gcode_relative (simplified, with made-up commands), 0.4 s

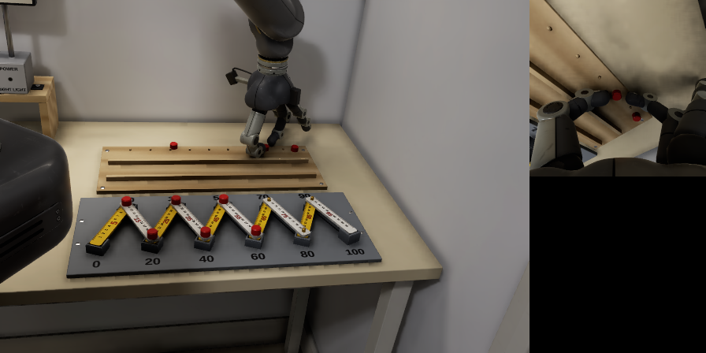R 776 5 5, 5 -1 -100, 100 -8 5, 24, tips 0 -25 158, 30 124 157, 0 22 160, -30 124 157. Camera -144 -406 520, 79 35 -50, 45 -89 10

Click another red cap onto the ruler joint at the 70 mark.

G91 G1 X0.0 Y0.0 Z-0.4 A0.0 B0.0 C0.0 S11.4
M100 (thumb) 0.0 4.1 -0.3
M100 (middle) 0.0 -5.2 0.0
